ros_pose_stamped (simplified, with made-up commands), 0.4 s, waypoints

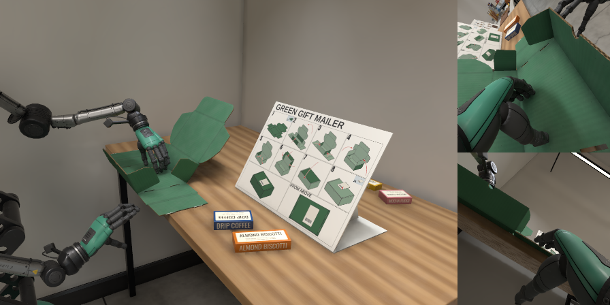R 402 -201 724, 93 20 -31, 31 7 95, 96, tips 15 -12 123, 21 106 124, 4 106 125, -12 107 121, -28 104 102. L 568 39 797, 13 1 -99, -13 99 -1, 77, tips 13 -1 124, 21 -92 125, 4 -93 125, -13 -95 122, -28 -96 107. Base. Camera 158 -1134 1265, 50 80 -32, 85 -53 1
right_pose: {position: {x: 0.4019, y: -0.2013, z: 0.7239}, orientation: {x: 0.509, y: 0.631, z: 0.454, w: 0.370}}
right_gripper: {position: 0.0960}
right_thumb: {thumb_x: 0.0149, thumb_y: -0.0121, thumb_z: 0.1230}
right_index: {index_x: 0.0211, index_y: 0.1062, index_z: 0.1240}
right_middle: {middle_x: 0.0042, middle_y: 0.1060, middle_z: 0.1253}
right_ring: {ring_x: -0.0122, ring_y: 0.1070, ring_z: 0.1213}
right_little: {little_x: -0.0280, little_y: 0.1045, little_z: 0.1021}
left_pose: {position: {x: 0.5680, y: 0.0387, z: 0.7969}, orientation: {x: -0.068, y: 0.996, z: -0.002, w: 0.064}}
left_gripper: {position: 0.0773}
left_thumb: {thumb_x: 0.0134, thumb_y: -0.0005, thumb_z: 0.1242}
left_index: {index_x: 0.0207, index_y: -0.0920, index_z: 0.1251}
left_middle: {middle_x: 0.0040, middle_y: -0.0935, middle_z: 0.1254}
left_ring: {ring_x: -0.0125, ring_y: -0.0949, ring_z: 0.1218}
left_little: {little_x: -0.0279, little_y: -0.0962, little_z: 0.1065}
base: {forward: 0.0000, left: 0.0000, turn_left: 0.000}

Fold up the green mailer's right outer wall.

right_pose: {position: {x: 0.4434, y: -0.2028, z: 0.6913}, orientation: {x: 0.510, y: 0.633, z: 0.452, w: 0.368}}
right_gripper: {position: 0.0954}
right_thumb: {thumb_x: 0.0148, thumb_y: -0.0124, thumb_z: 0.1233}
right_index: {index_x: 0.0210, index_y: 0.1062, index_z: 0.1241}
right_middle: {middle_x: 0.0042, middle_y: 0.1061, middle_z: 0.1253}
right_little: {little_x: -0.0279, little_y: 0.1040, little_z: 0.1024}
left_pose: {position: {x: 0.5678, y: 0.0416, z: 0.7807}, orientation: {x: -0.069, y: 0.996, z: -0.003, w: 0.059}}
left_gripper: {position: 0.0775}
left_thumb: {thumb_x: 0.0150, thumb_y: -0.0008, thumb_z: 0.1246}
left_index: {index_x: 0.0208, index_y: -0.0934, index_z: 0.1251}
left_middle: {middle_x: 0.0040, middle_y: -0.0937, middle_z: 0.1254}
left_ring: {ring_x: -0.0126, ring_y: -0.0948, ring_z: 0.1218}
base: {forward: -0.0002, left: 0.0001, turn_left: 0.000}
